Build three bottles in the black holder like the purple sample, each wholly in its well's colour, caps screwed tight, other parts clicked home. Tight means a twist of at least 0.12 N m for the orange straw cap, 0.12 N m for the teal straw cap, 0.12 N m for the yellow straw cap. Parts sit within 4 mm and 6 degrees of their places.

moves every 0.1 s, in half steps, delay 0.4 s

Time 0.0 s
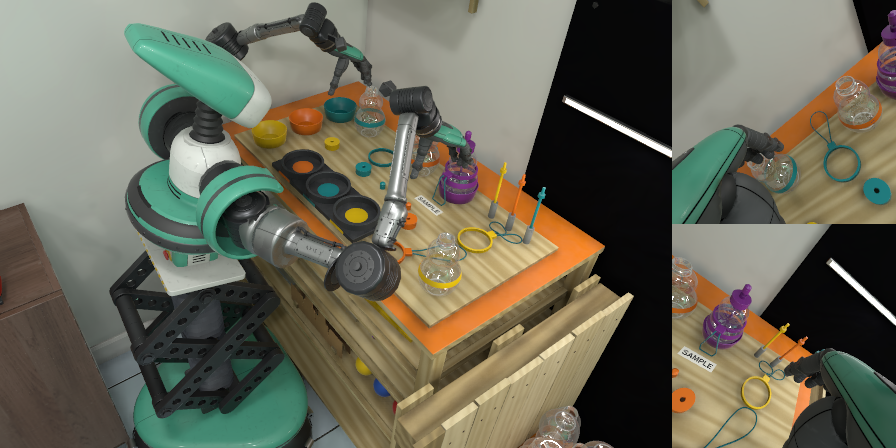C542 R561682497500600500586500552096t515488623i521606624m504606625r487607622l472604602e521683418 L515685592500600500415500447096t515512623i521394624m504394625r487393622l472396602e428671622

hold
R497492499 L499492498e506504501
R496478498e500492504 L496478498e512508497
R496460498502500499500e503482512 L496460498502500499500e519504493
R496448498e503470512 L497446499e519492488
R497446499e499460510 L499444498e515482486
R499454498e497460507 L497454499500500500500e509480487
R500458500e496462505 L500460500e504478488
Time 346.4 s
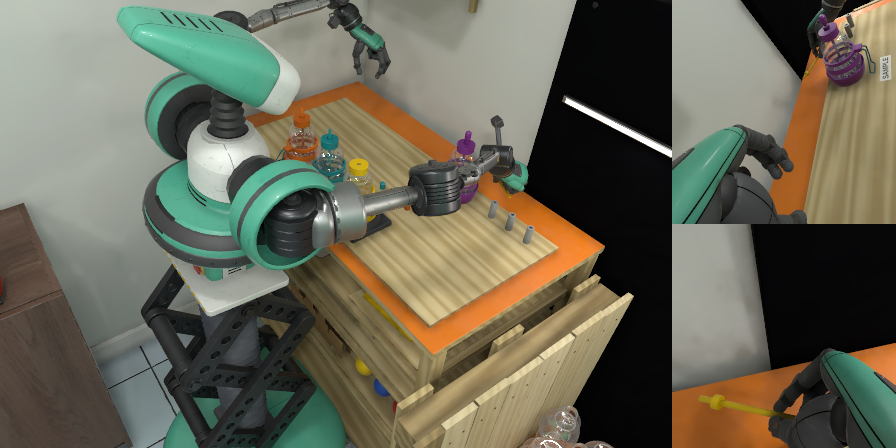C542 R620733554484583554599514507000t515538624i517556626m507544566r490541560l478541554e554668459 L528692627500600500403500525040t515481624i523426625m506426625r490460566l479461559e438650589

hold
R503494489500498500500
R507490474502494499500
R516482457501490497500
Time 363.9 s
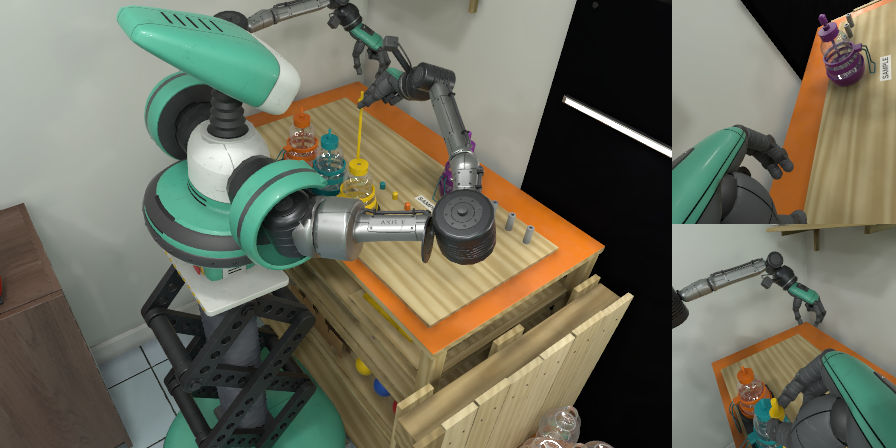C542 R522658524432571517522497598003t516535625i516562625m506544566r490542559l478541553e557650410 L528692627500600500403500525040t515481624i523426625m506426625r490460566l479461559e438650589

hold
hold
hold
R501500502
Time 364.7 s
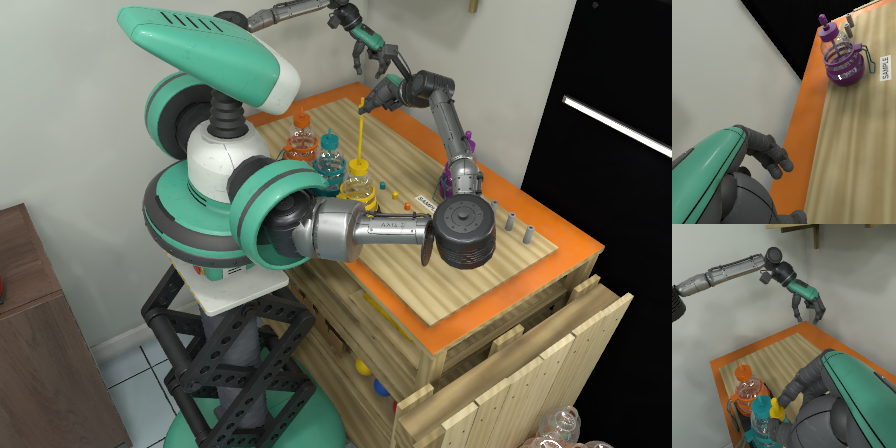C542 R522662524432572518522497598002t516535624i516562625m506544566r490542559l478541553e557651410 L528691627500600500403500525040t515481624i523426625m506426625r490460566l479461559e438650589

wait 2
R499502498
R499506498
R499508498
R500510500
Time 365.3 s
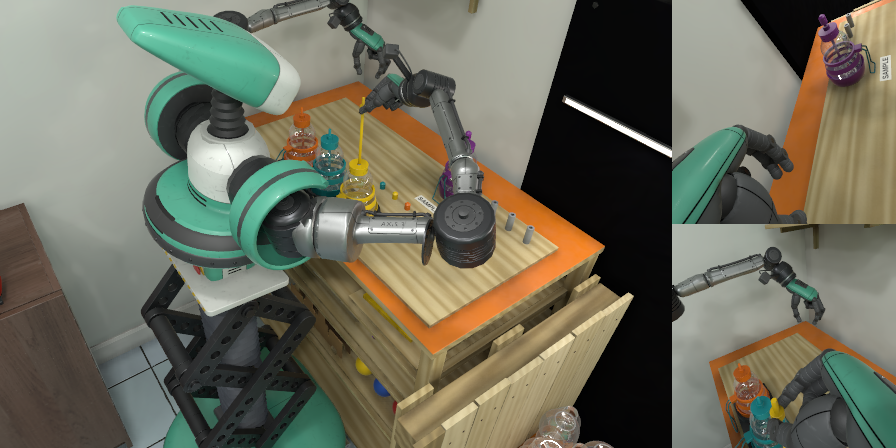C542 R523662524432572518522497598002t516535624i516562625m506544566r490542559l478541553e557651410 L528691627500600500403500525040t515481624i523426625m506426625r490460566l479461559e438650589

R500512500
R499514498t499505499i501494499
hold
hold
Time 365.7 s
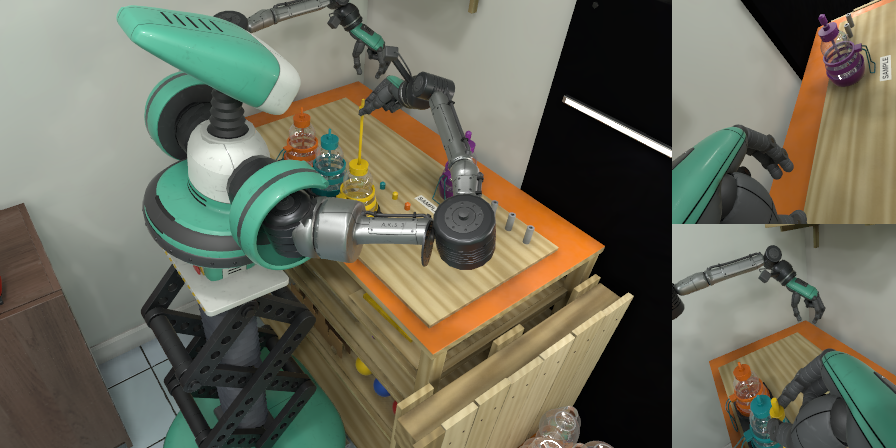C542 R522663524432572518522497598002t516535624i516562625m506544566r490542559l478541553e557651410 L528692627500600500403500525040t515481624i523426625m506426625r490460566l479461559e438650589

hold
R498512501
R498526501
R499544498
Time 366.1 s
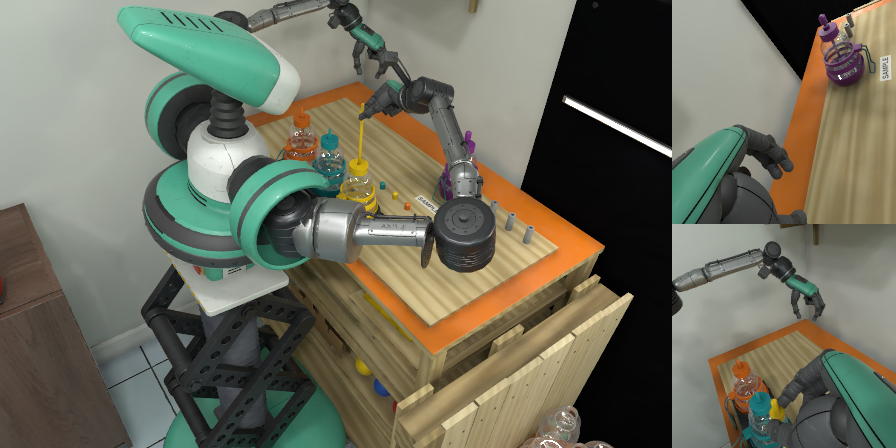C542 R522666524432572518522497598003t515535625i516561626m506544566r490542559l478541553e558652410 L528692627500600500403500525040t515481624i523426625m506426625r490460566l479461559e438650589

R499552498e500516493
R499558498e499512491
R499560498
R500560500
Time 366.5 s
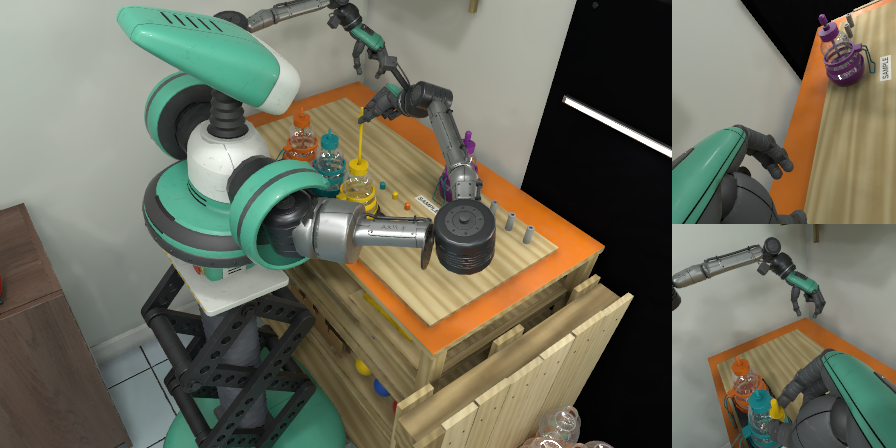C542 R522669524432571518522497598003t515535625i516561626m506544566r490542559l478541553e558653409 L528692627500600500403500525040t515481624i523426625m506426625r490460566l479461559e438650589

R500560500
R500558500
R500556500t501506498
R500550500
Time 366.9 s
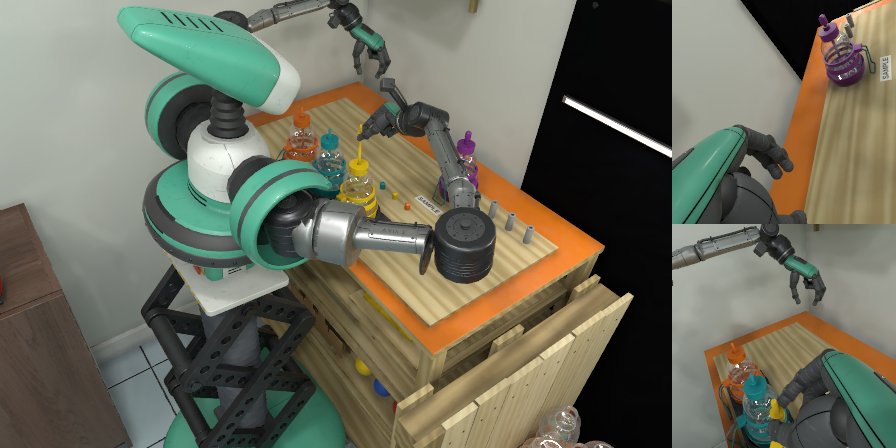C542 R522679524432572518522496598003t515535625i516561626m506544566r490542559l478541553e558657408 L528691627500600500403500525040t515481624i523426625m506426625r490460566l479461559e438650589

R500538500
R500526500
R500516500
R499508498
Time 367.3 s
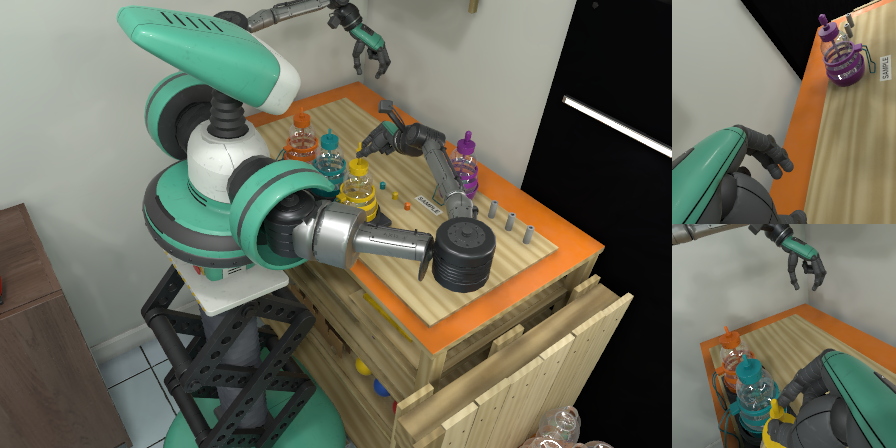C542 R522691524432571517522497598003t515535625i516561626m506544566r490542559l478541553e558661408 L528692627500600500403500525040t515481624i523426625m506426625r490460566l479461559e438650589

hold
hold
hold
Rt500503499i500497499
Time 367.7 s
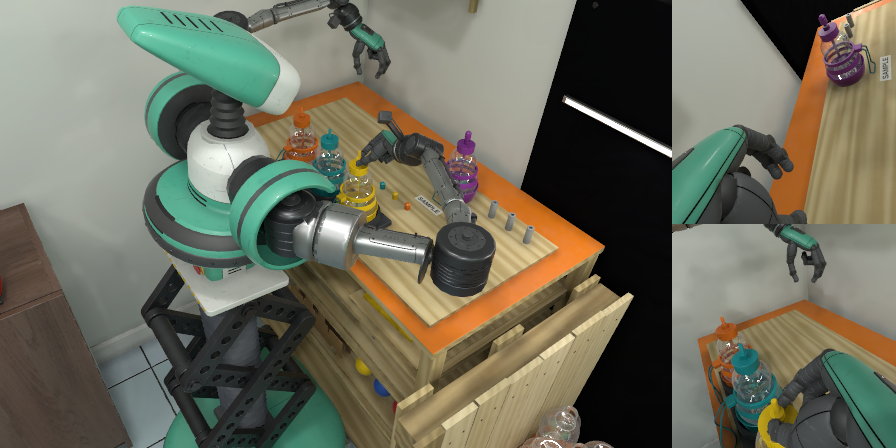C542 R522698524432571518522497598002t515535624i516562626m506544566r490542559l478541553e558664408 L528691627500600500403500525040t515481624i523426625m506426625r490460566l479461559e438650589

Rt500499500i500499500
Ri500501500
Rt500498500i500502500
Rt500498500i500502500
Rt500497500i500503500
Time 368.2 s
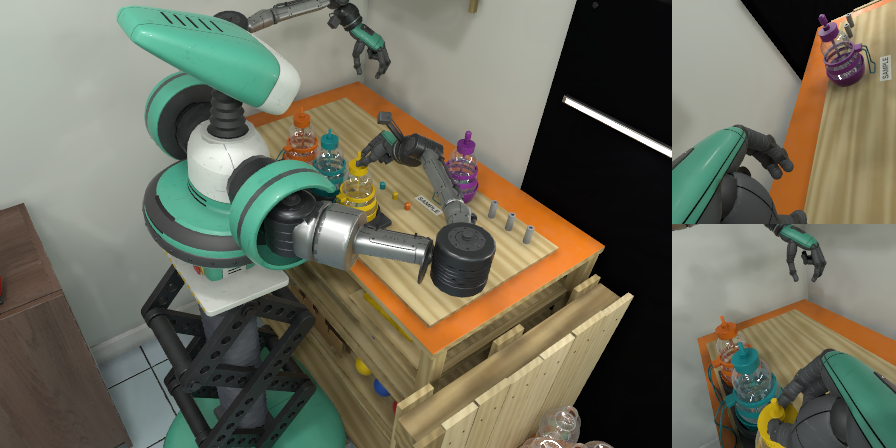C542 R522698524432572518522497598003t515535624i516562626m506544566r490542559l478541553e558664407 L528692627500600500403500525040t515481624i523426625m506426625r490460566l479461559e438650589

Rt500490500i500507500m500500502r500500502l500500502
Rt500489500i500508500m500498504l500499504
Rt499490500i499505500m500498504
Rm500500505r500500502l501499503
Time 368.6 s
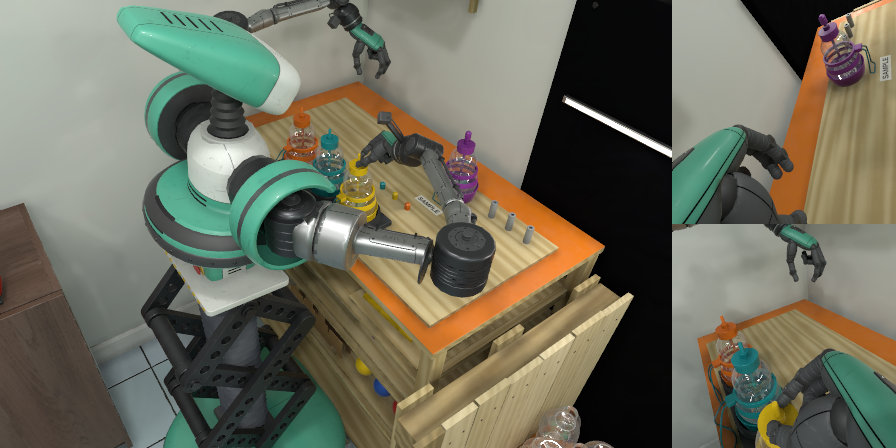C542 R522698524432572518522497598006t515533624i516564626m506544566r490542559l478541553e558664407 L528692627500600500403500525040t515481624i523426625m506426625r490460566l479461559e438650589

R500498500t500499500m500502504l501499502
Rr500500502l500500502
Rm500501502r500500502
R500500500l500500501
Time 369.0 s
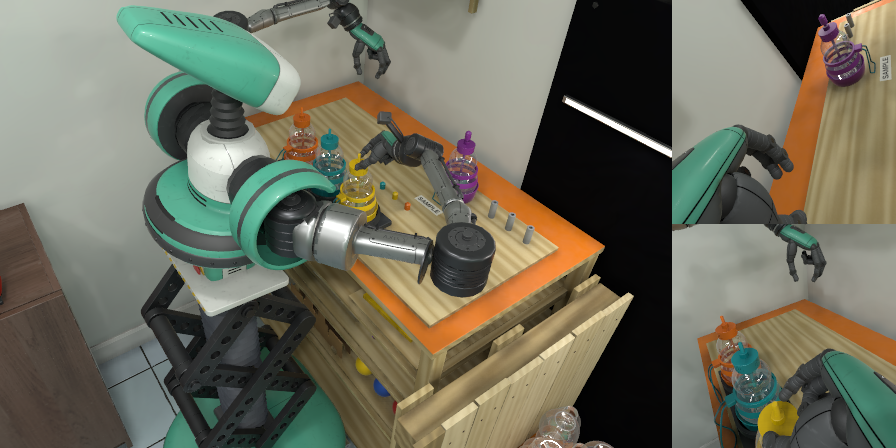C542 R522698524432572517522497598020t515521624i515572626m506542570r490542561l478540557e558664407 L528692627500600500403500525040t515481624i523426625m506426625r490460566l479461559e438650589

Rr500499502
hold
hold
hold
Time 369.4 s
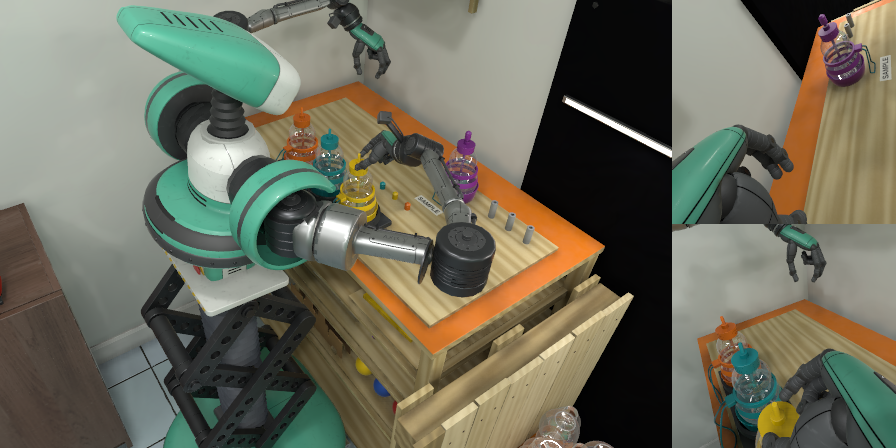C542 R522698524432572518522497598021t515521624i515572626m506544574r490542564l478539559e558664407 L528692627500600500403500525040t515481624i523426625m506426625r490460566l479461559e438650589

R500492500
R500480500
R500464500e500480500
R497448499
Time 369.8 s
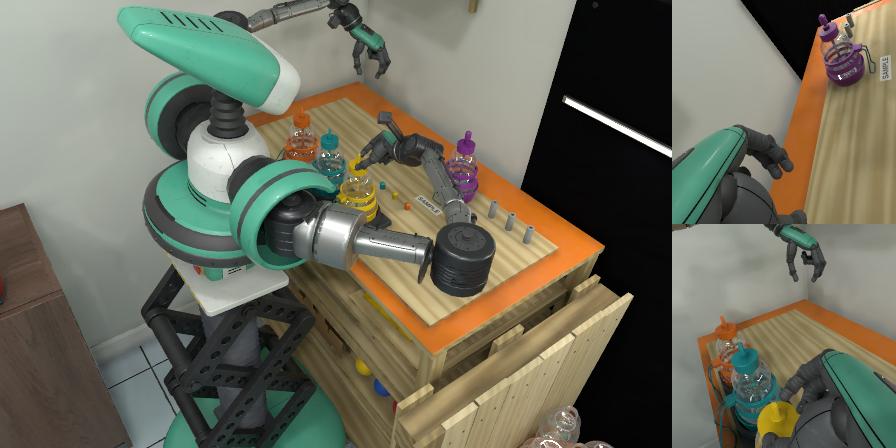C542 R522698524432572518522497598021t515521624i515572626m507544574r490541565l478539560e558664407 L528692627500600500403500525040t515481624i523426625m506426625r490460566l479461559e438650589

R497448499
R498462501
R500482500
hold
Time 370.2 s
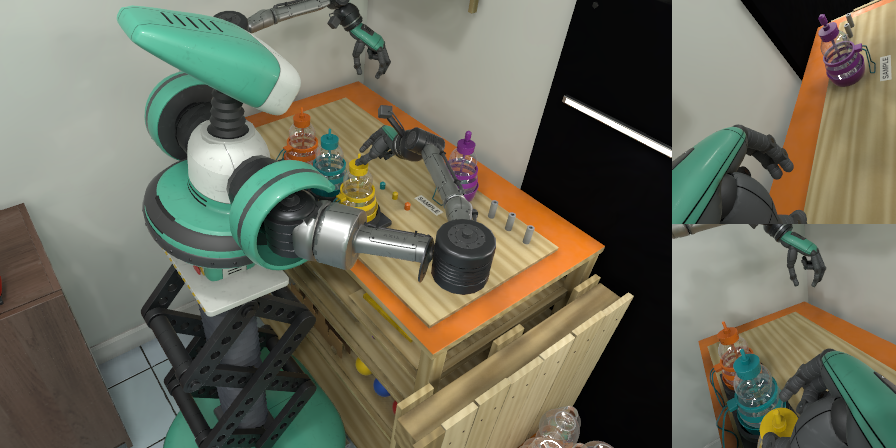C542 R522693524432572518522497598021t515521624i515572626m507544574r490541566l478539560e558662407 L528692627500600500403500525040t515481624i523426625m506426625r490460566l479461559e438650589

hold
hold
Rt504502500i500502500m500500501
Rt529516498i500519499m499502517r500499507l501500501
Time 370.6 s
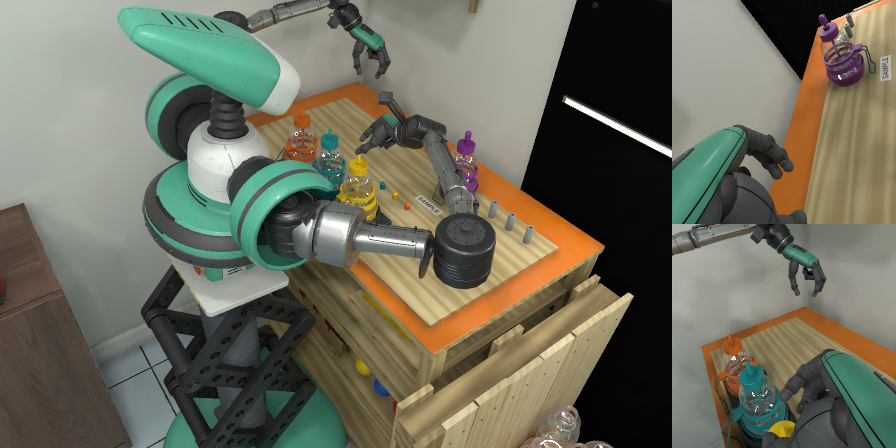C542 R522687524432572518522497598021t515521624i515572626m507544574r490541566l478539560e558659408 L528691627500600500403500525040t515481624i523426625m506426625r490460566l479461559e438650589

Rt548536485i502547490m497527544r498507532l500500514
Rt545554468i508559478m495579543r493547553l492522540
Rt518560457i509544477m499598512r491591532l482564536
Rt491549462i509521484m501577480r494589499l478579507
Rt484528480i505507493r500551481l488557485
Rt490510493i503505494m501510491l498520488
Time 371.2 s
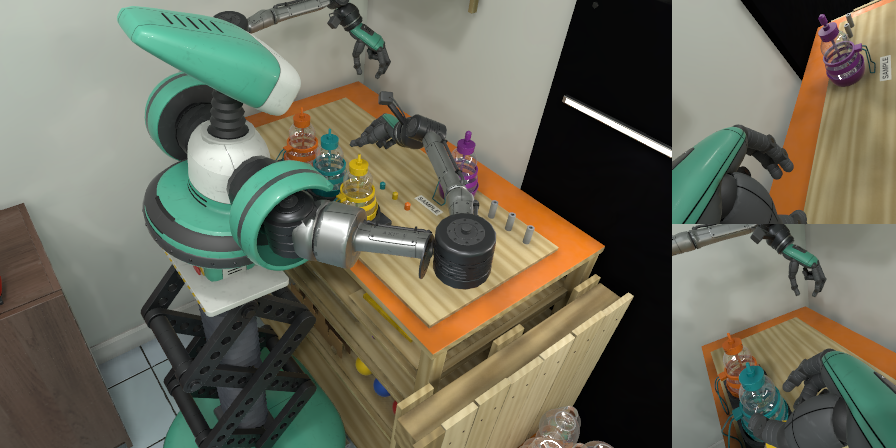C542 R522687524432572518522497598020t546537622i515595624m505548598r491539578l479538564e558659408 L528692627500600500403500525040t515481624i523426625m506426625r490460566l479461559e438650589

Rt496502500m501503497r500509491l502507494
R497486499501504494500t498500501r500506494
R496464500504512488500i500501499m500501499
R482442509505524478500
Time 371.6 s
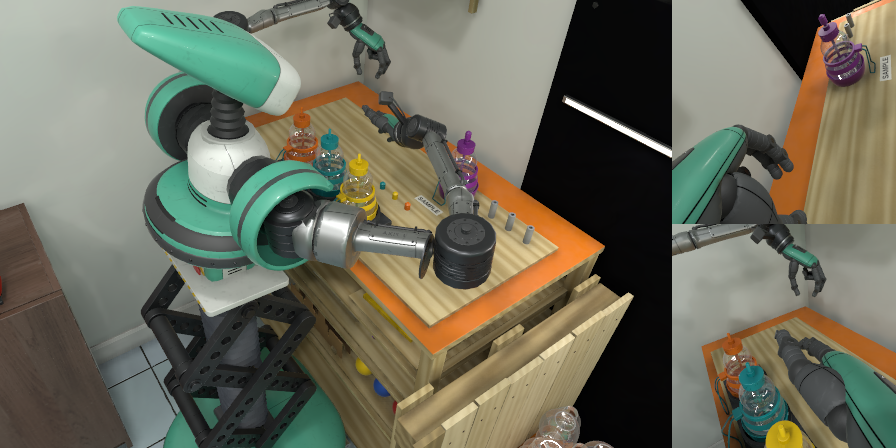C542 R522687524432572518522497598029t563599576i525639602m504647608r482632609l459610596e558659408 L528692627500600500403500525040t515481624i523426625m506426625r490460566l479461559e438650589

R458430524505534471500
R436442540505538464500
R424472555504538462500
R430510561503540463500
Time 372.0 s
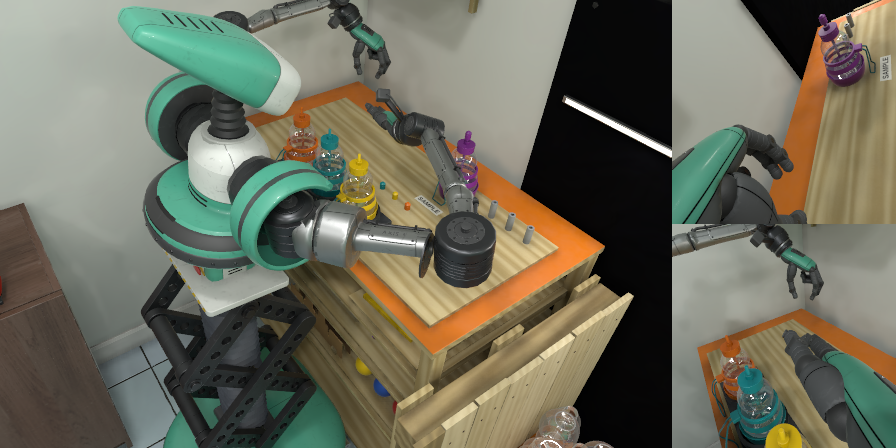C542 R522684524436574521525495597029t555604575i527643597m505653602r482645598l460623586e557657407 L529692627500600500403500525040t515481624i523426625m506426625r490460566l479461559e438650589

R455548552503542463500
R489574535503542463500e478458623
R525582510500542462500e479476598
R552580489497542462500e478490582
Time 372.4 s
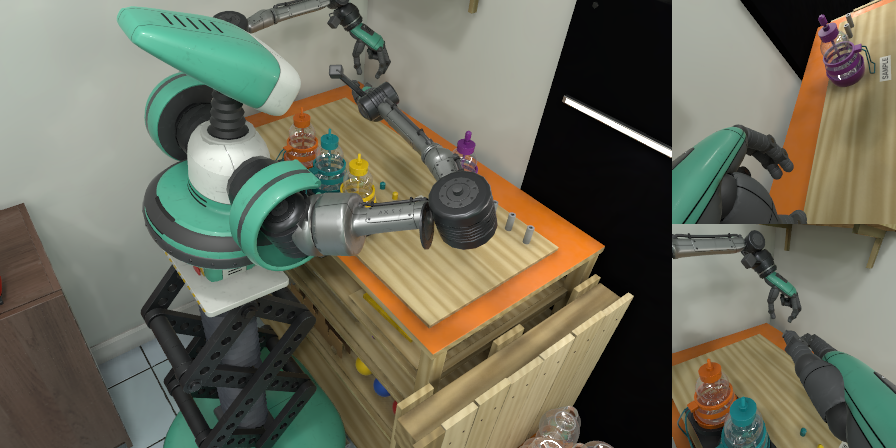C542 R512674532462585536545483588030t555604575i527643597m504654602r483645598l460623586e555640415 L528691627500600500403500525040t515481624i523426625m506426625r490460566l479461559e438650589

R563580477493544462500e480498577
R563576477490542461500e479502579
R557572481488538465500e476510581
R544562484488530474500e479514568
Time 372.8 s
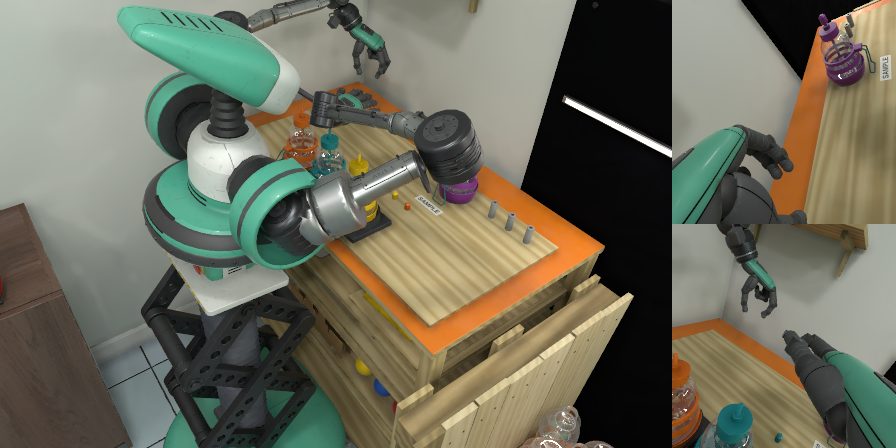C542 R510686540496590542562469572030t555604575i527643597m504653602r483645598l460623586e551629439 L528691628500600500403500525040t515481624i523426625m506426625r490460566l479461559e438650589

R530548488493518485500e491518541
R517532494496508493500
R507516496
hold
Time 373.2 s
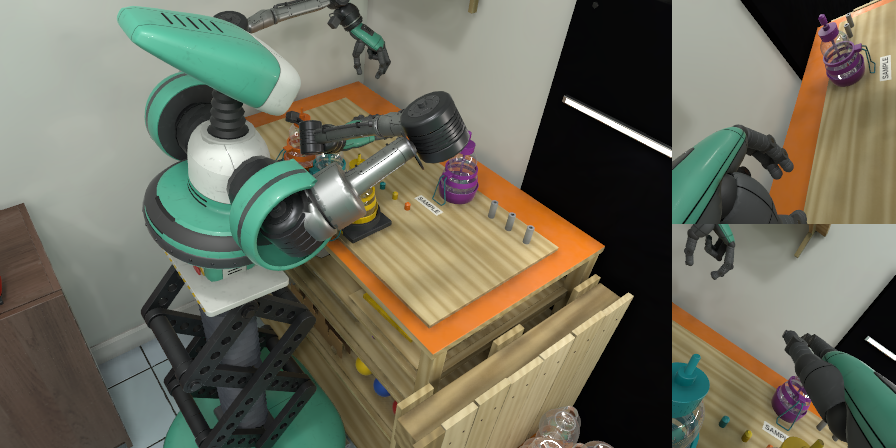C542 R523701535531589534570455555030t555604575i527643597m504653602r483645598l460623586e547630454 L528692627500600500403500525040t515481624i523426625m506426625r490460566l479461559e438650589

hold
R500500500
hold
R501508497
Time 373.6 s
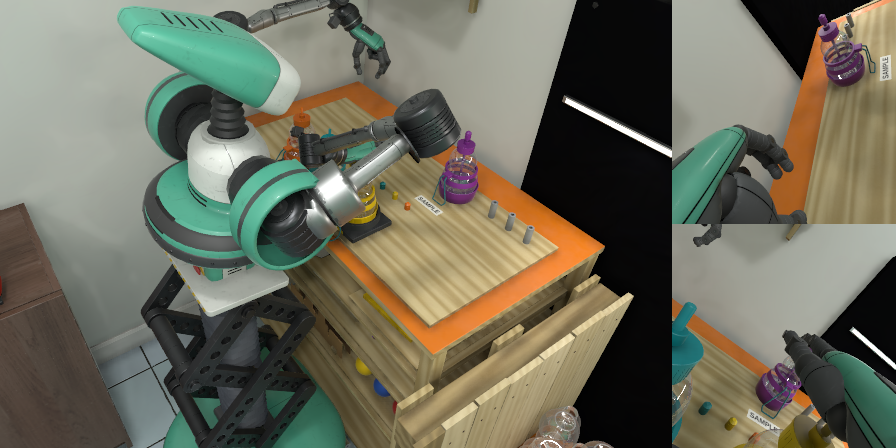C542 R528708533539588528571452551030t555604575i527643597m504653602r483645598l460623586e546633460 L528692627500600500403500525040t515481624i523426625m506426625r490460566l479461559e438650589

R498516497
R499524498
R500524500e506526510
R500520500e510528505
R500514500e509528504
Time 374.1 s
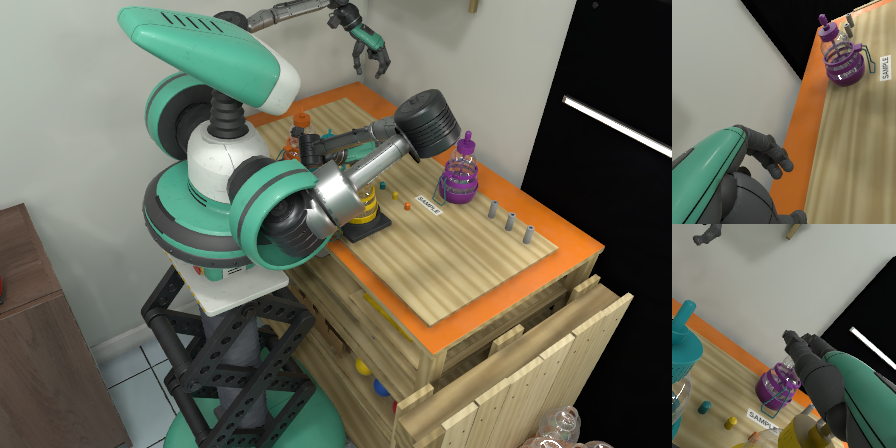C542 R528709533539588528571452551030t555604575i527643597m504653602r483645598l460623586e546633460 L528692627500600500403500525040t515481624i523426625m506426625r490460566l479461559e438650589

R502512499e505522504
R502512499
hold
hold
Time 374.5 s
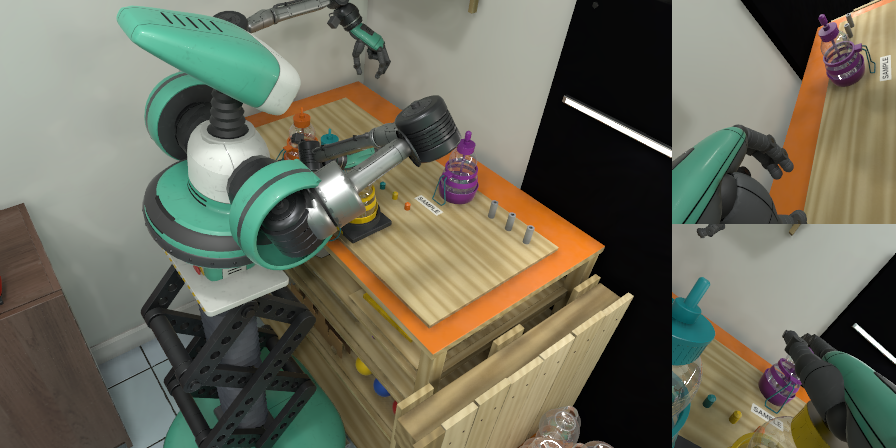C542 R528713533539588528571452551030t555604575i527643597m504653602r483645598l460623586e547637462 L528691627500600500403500525040t515481624i523426625m506426625r490460566l479461559e438650589

hold
R502492499
R500472500
R491454513503492498500
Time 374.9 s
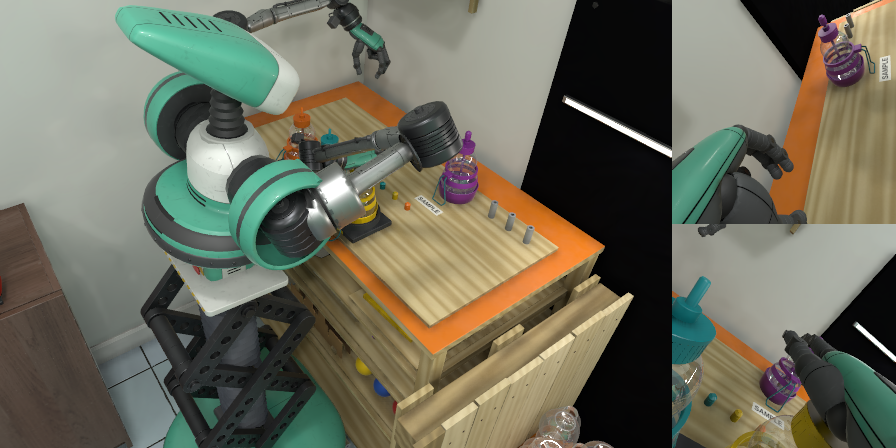C542 R528713533539588528571452551030t555604575i527643597m504653602r483645598l460623586e548639461 L528691627500600500403500525040t515481624i523426625m506426625r490460566l479461559e438650589

R478446528503482498500e491468486
R457446548502468499500e486466492
R442450565500460500500e487472499
R435454574500454500500e489484505
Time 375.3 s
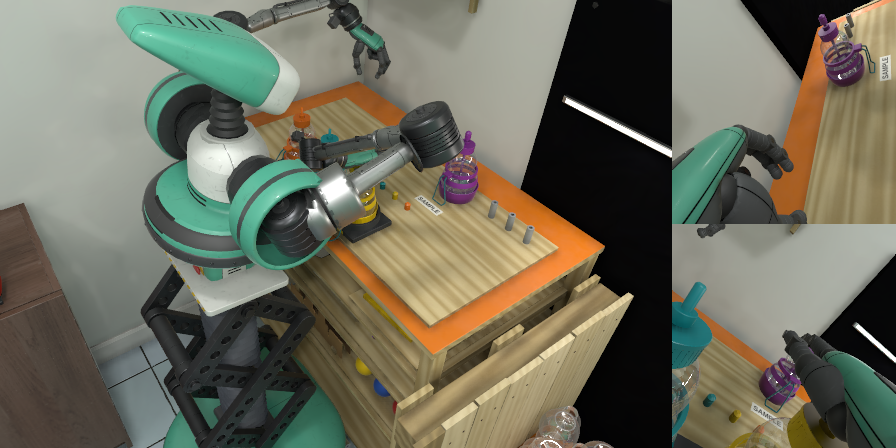C542 R528711533539588527572453551030t555604575i527643597m504653602r483645598l460623586e548638460 L528692627500600500403500525040t515481624i523426625m506426625r490460566l479461559e438650589

R435462576502454499500e489490512
R433482578502452499500e489506524
R435508574503454501500e493520530
R452538556501458502500e503532524
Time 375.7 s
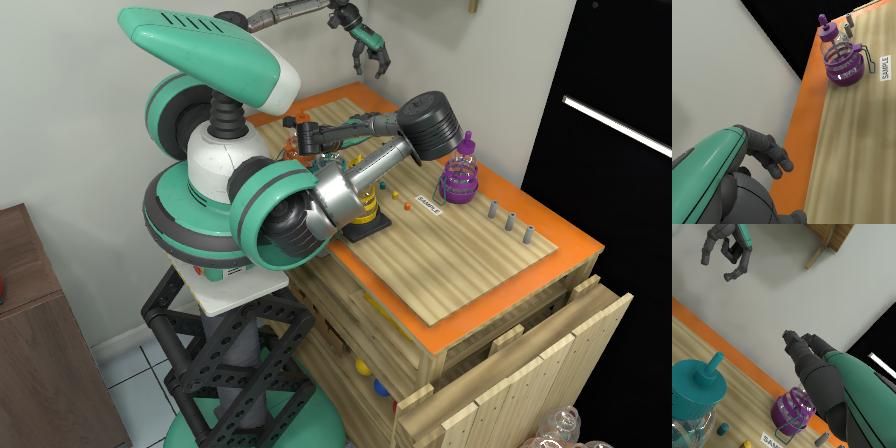C542 R520700542533588535560452564030t555604575i527643597m504653602r483645598l460623586e546632459 L528691627500600500403500525040t515481624i523426625m506426625r490460566l479461559e438650589

R472560534501464502500e511542517
R488560515501476502500e514542510
R495544503501488502500e512530504
R499522498e505520504
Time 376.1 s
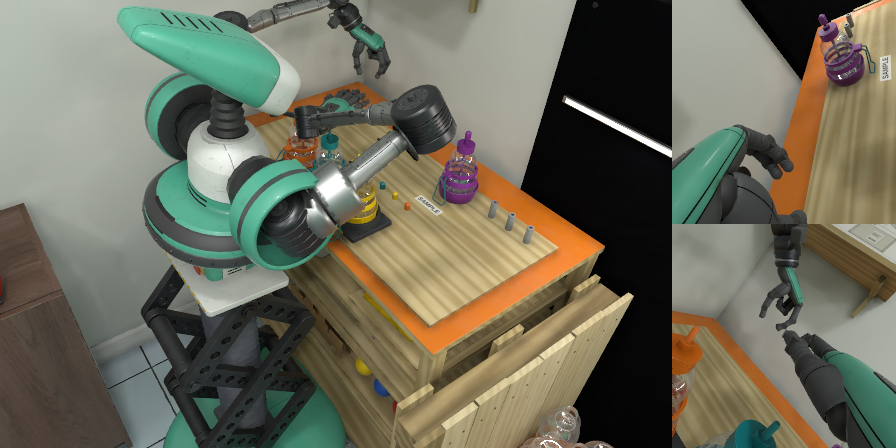C542 R507697558521588543537452579030t555604575i527643597m504653602r483645598l460623586e544633463 L528692627500600500403500525040t515481624i523426625m506426625r490460566l479461559e438650589

R499510498e504508500
hold
hold
hold
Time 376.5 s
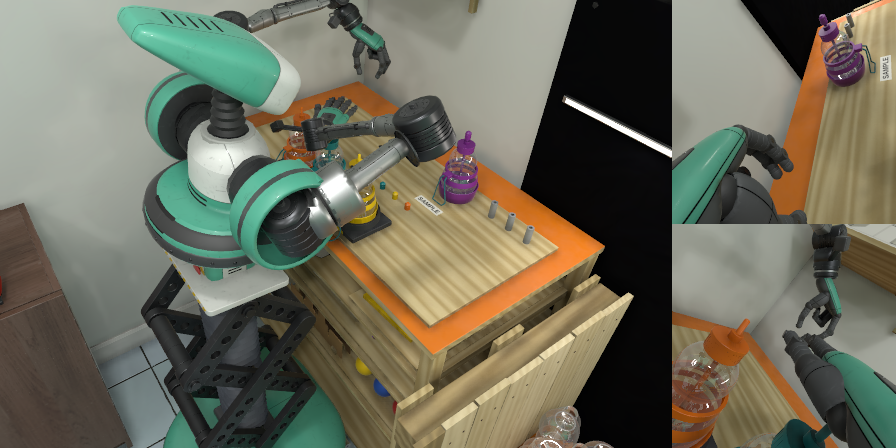C542 R503706563513588546523452585030t555604575i527643597m504653602r483645598l460623586e546639466 L528691627500600500403500525040t515481624i523426625m506426625r490460566l479461559e438650589

R502508499
R500518500
R500524500
R500522500e508530505
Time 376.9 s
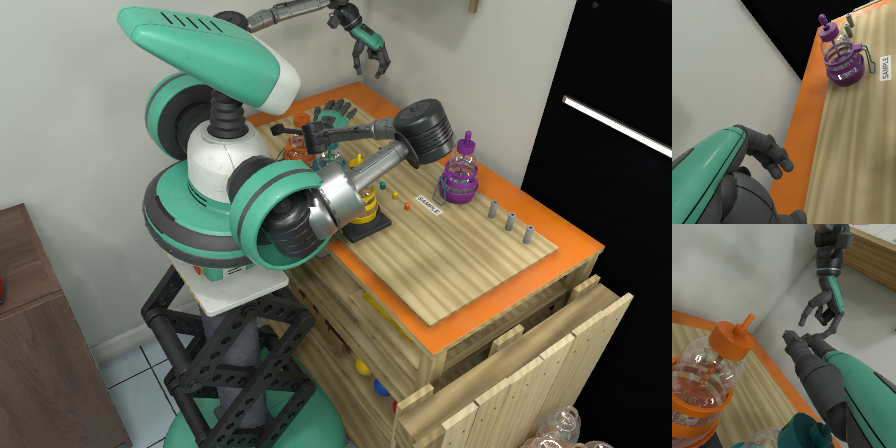C542 R503708563512588547522452585030t555604575i527643597m504653602r483645598l460623586e546640466 L528691627500600500403500525040t515481624i523426625m506426625r490460566l479461559e438650589

R500518500e511530503
R500514500e511528498
hold
hold
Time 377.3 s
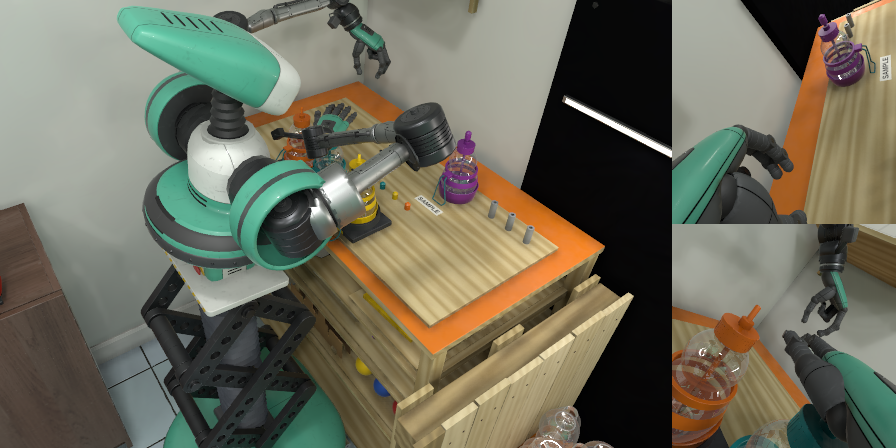C542 R503712563512588547522452585030t555604575i527643597m504653602r483645598l460623586e547643467 L528692627500600500403500525040t515481624i523426625m506426625r490460566l479461559e438650589

hold
R501516502503500501500
R501520502
hold
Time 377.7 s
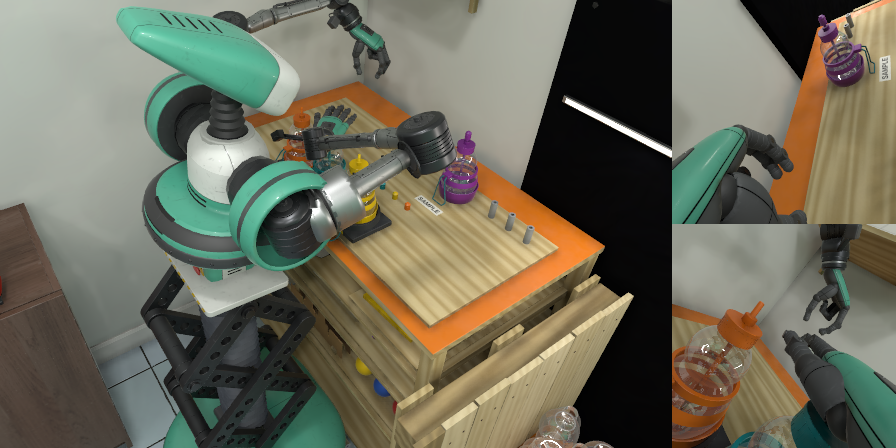C542 R503713562512588546522452585030t555604575i527643597m504653602r483645598l460623586e548647466 L528691627500600500403500525040t515481624i523426625m506426625r490460566l479461559e438650589

hold
hold
hold
R501498502
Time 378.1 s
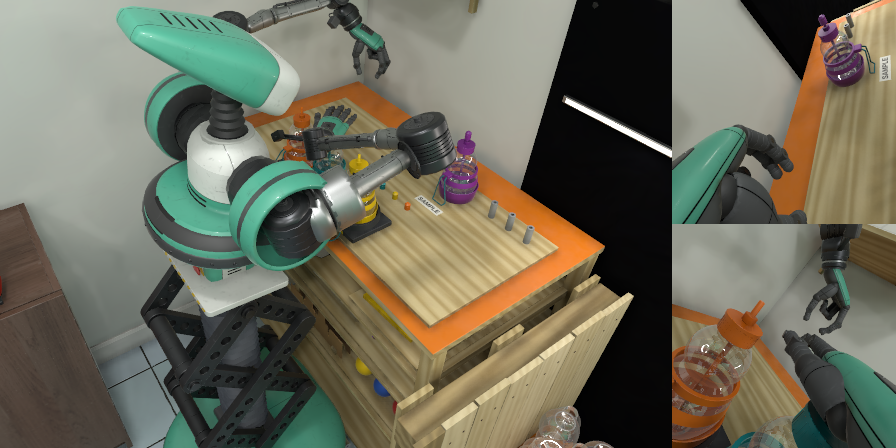C542 R503713563512588546522452585030t555604575i527643597m504653602r483645598l460623586e548647466 L528691627500600500403500525040t515481624i523426625m506426625r490460566l479461559e438650589

R500476500503498501500
R495450508504494500500e499472487
R483430518504486500500e491458489
R460436542502480499500e480462510
R437452565500474500500e467480537
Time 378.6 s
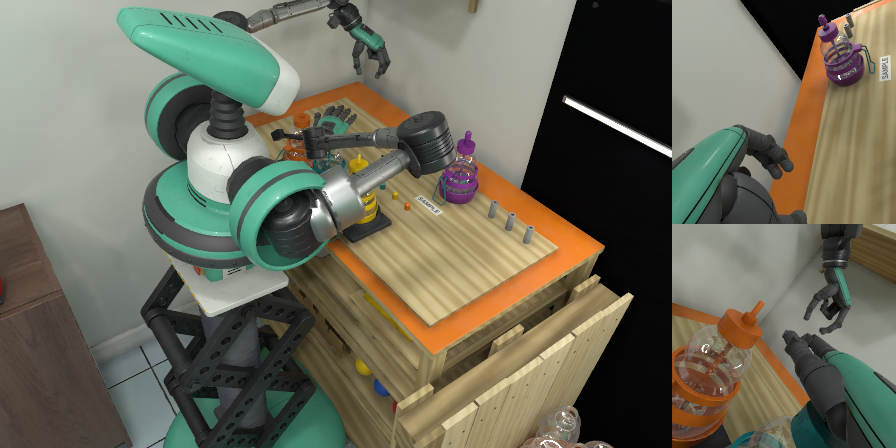C542 R503712563512588545522453585030t555604575i527643597m504653602r483645598l460623586e548647466 L528692627500600500403500525040t515481624i523426625m506426625r490460566l479461559e438650589

R422478582500470500500e457502560
R419500586501470502500e459528566
R431524574501474502500e475564558 Le501500502
R448540556503478501500e488588545
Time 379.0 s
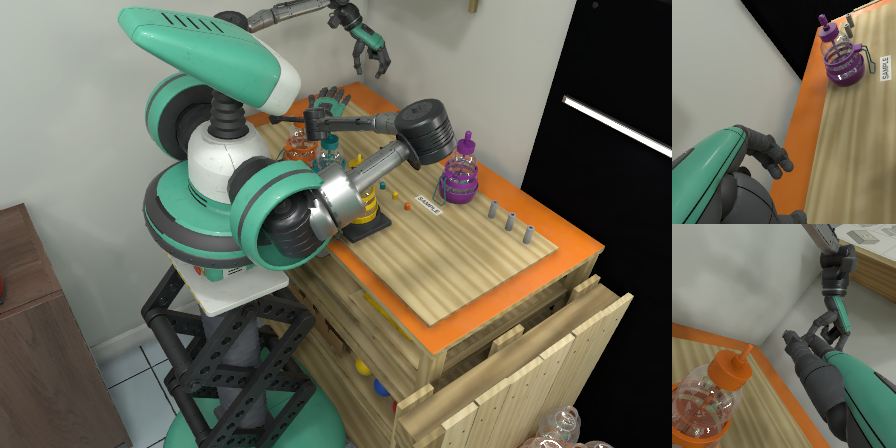C542 R499702567509587548515452586030t555604575i527643597m504653602r483645598l460623586e546640465 L528691627500600500403500525040t515481624i523426625m506426625r490460566l479461559e438650589

R471544533503484501500e500588526
R487538513e505572511
R497524502
hold
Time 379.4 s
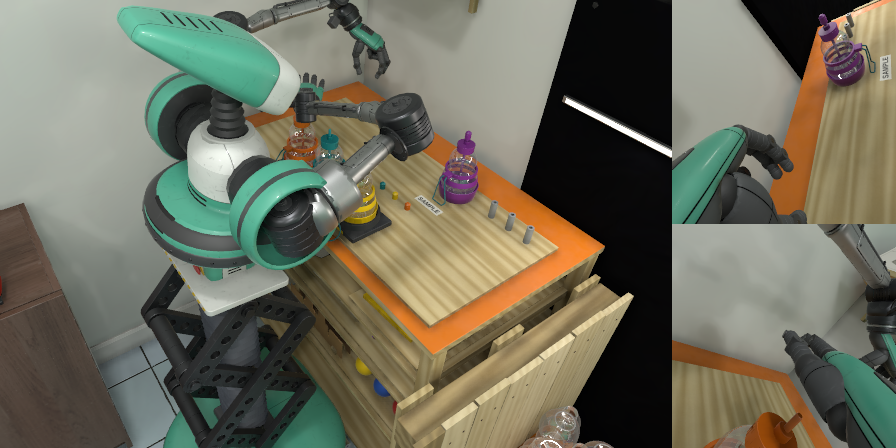C542 R482702585498588547496453588030t555604575i527643597m504653602r483645598l460623586e539644477 L528692628500600500403500525040t515481624i523426625m506426625r490460566l479461559e438650589

hold
hold
R500510500
R500520500e505532497
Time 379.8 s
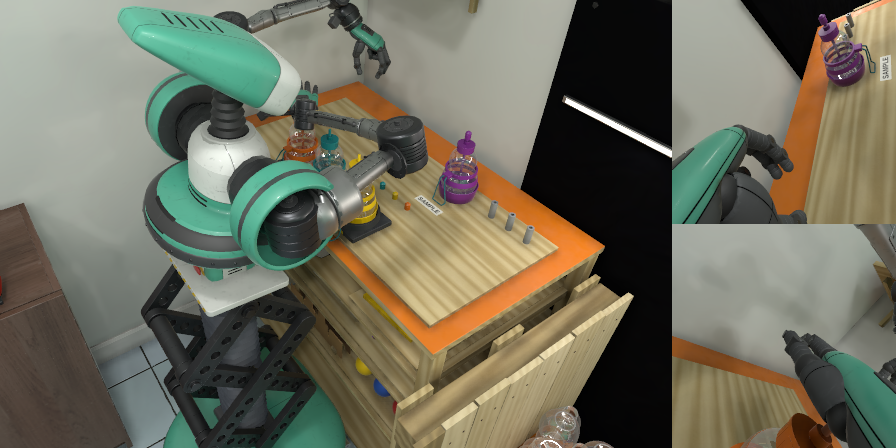C542 R480708587496587548492452587030t555604575i527643597m504653602r483645598l460623586e539658481 L528692627500600500403500525040t515481624i523426625m506426625r490460566l479461559e438650589

R500528500e505544497
R503526501e503542498
R501522502e502534499
R501520502e502530496
hold
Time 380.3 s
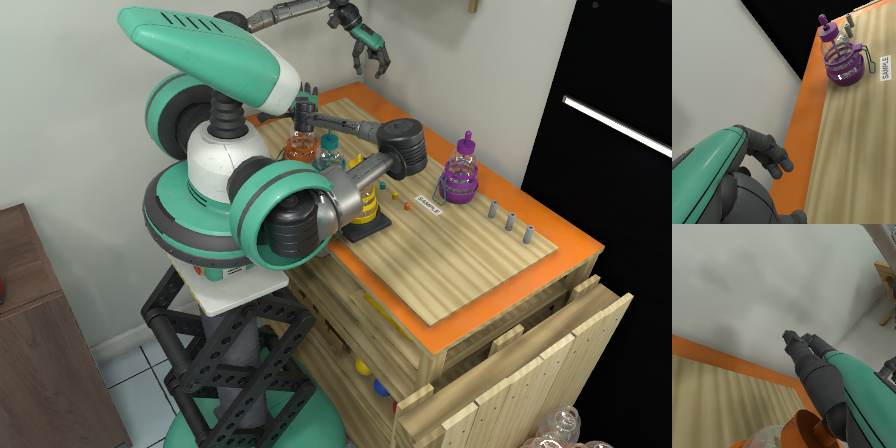C542 R479710587495587548492452587030t555604575i527643597m504653602r483645598l460623586e539661481 L528691627500600500403500525040t515481624i523426625m506426625r490460566l479461559e438650589

R501518502
hold
hold
hold
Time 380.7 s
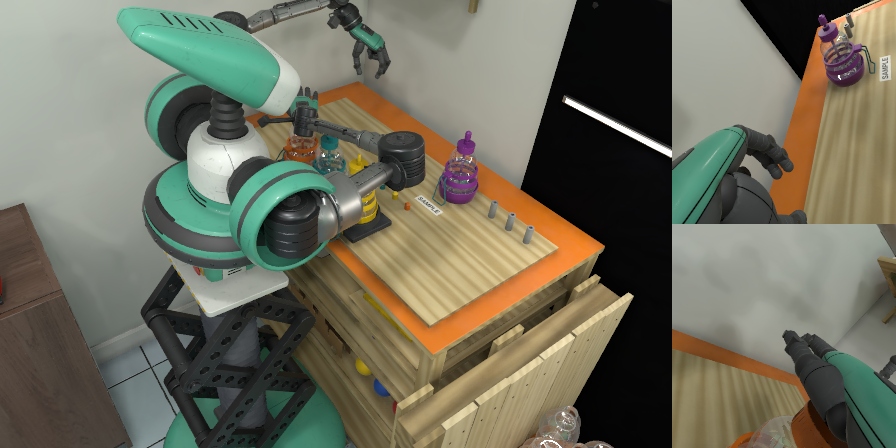C542 R479713588496588548491452587030t555604575i527643597m504653602r483645598l460623586e539667481 L528691627500600500403500525040t515481624i523426625m506426625r490460566l479461559e438650589

R501496502e506520494
R501476502e508520490 L502502499500502500500
R507450496502500503500e511516488 L506510480500510500500
R514432484498502501500e517488482 L512518455500520500500
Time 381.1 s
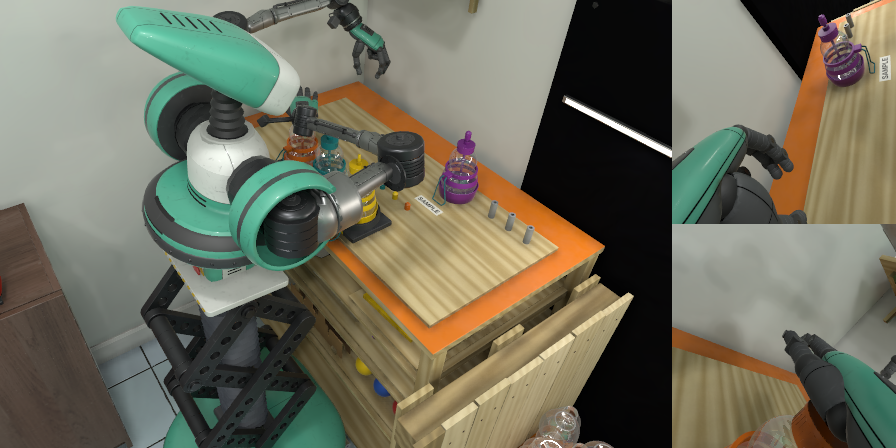C542 R480713587496588547491453588030t555604575i527643597m504653602r483645598l460623586e539666481 L528691627500600500403500525040t515481624i523426625m506426625r490460566l479461559e438650589

R534434457493502500500 L520532423500534500500
R551442435490502499500 L528538405500542500500
R567464418488504500500 L531544395500548500500e519512497
R572482412487504499500 L533546394500548500500
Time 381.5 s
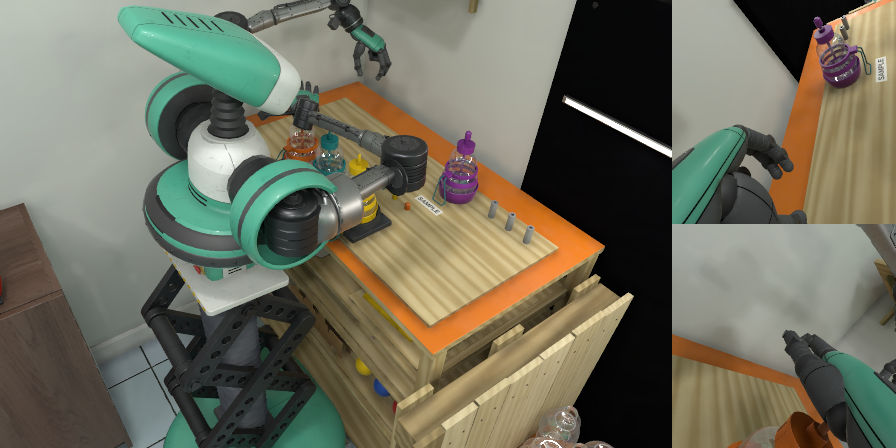C542 R480707587495588547492453588030t555604575i527643597m504653602r483645598l460623586e540668479 L529693625500600500404500529040t515481624i523426625m506426625r490460566l479461559e438650589

R574492411487504499500e547466409 L533546394500548500500
R574492411486504500500 L530546394498548501500
R574492411486504500500 L528544395498548501500
R573494409486504500500 L529544396500548500500e550518482
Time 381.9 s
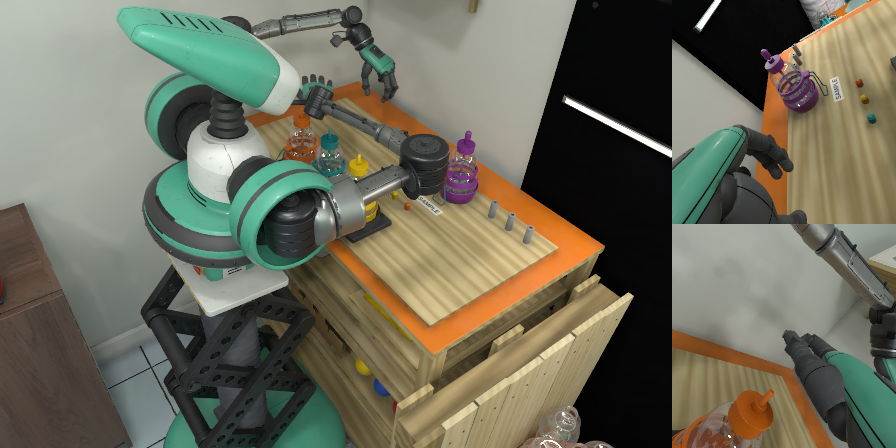C542 R489698576497591542494458590030t555604575i527643597m504653602r483645598l460623586e549661469 L534700609500600500415500552040t515481624i523426625m506426625r490460566l479461559e440653589

R573494409486504500500 L531544395499548498500e557516478
R574494411486504500500 L531546395499548498500e566520473
R574494411486504500500 L531546395500548500500e566524466
R574494411486504500500 L531546395500548500500e570524458
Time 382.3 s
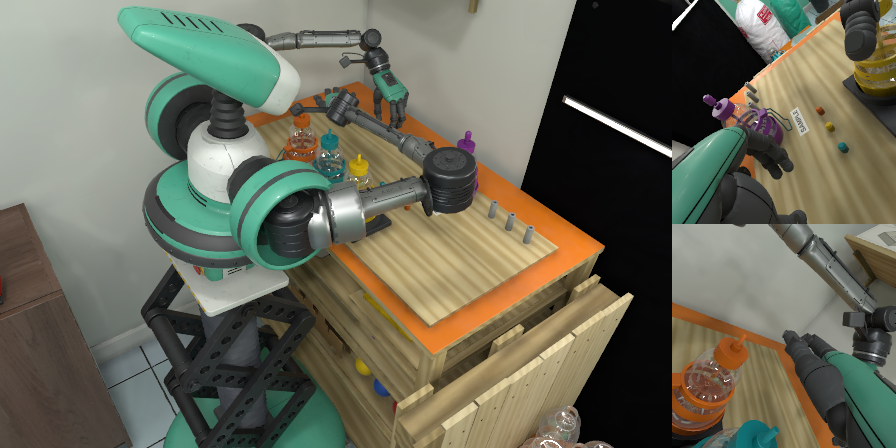C542 R506696556499594534497466594030t555604575i527643597m504653602r483645598l460623586e557656450 L541710585500600500440500580040t515481624i523426625m506426625r490460566l479461559e448657587

R574494411486504500500 L531546395500546500500e575526450
R576492410486504500500 L530546398500546500500e573528443
R576492410486504500500 L525544409500542500500e569528440
R574494411486506500500 L520544423500536500500e556528443
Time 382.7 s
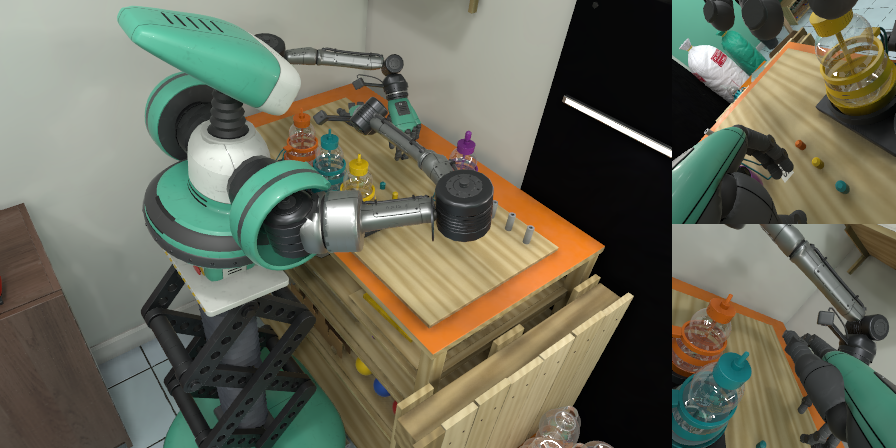C542 R519695540499596526499474596030t555604575i527643597m504653602r483645598l460623586e560653428 L547718566500600500467500594040t515481624i523426625m506426625r490460566l479461559e461661582

R573494414486506500500 L515536448500522500500e536522459
R573494414487504501500 L508530471e518518477
R575492413487504501500 L504516491499500498500e507508493
R573492414487504501500
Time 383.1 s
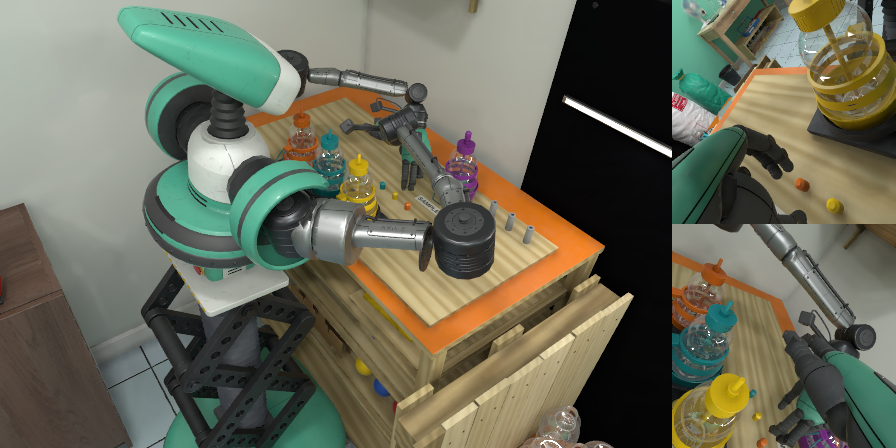C542 R536693519500599517502483599030t555604575i527643597m504653602r483645598l460623586e557653407 L553729544500600500501500600040t515481624i523426625m506426625r490460566l479461559e475666571

R568492420487504501500 L498500501
R558494431488504500500
R544496449491502501500
R529498467493502500500
